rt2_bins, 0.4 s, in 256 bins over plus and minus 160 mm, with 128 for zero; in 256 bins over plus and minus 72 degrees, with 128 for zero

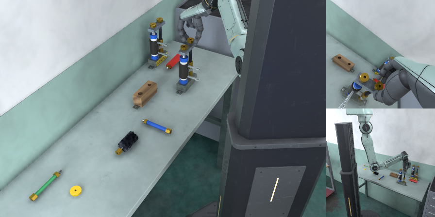R 524 180 224, 0 0 -100, 57 82 0, 31, tips 19 31 149, 31 81 150, 8 81 150, -13 48 79. Base. Camera -738 289 952, 75 1 -66, -1 -100 -3

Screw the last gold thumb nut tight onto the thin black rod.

0 128 128 128 128 127 189 210 128 131 128 128 123 128 128 123 128 128 128 128 128 128 128
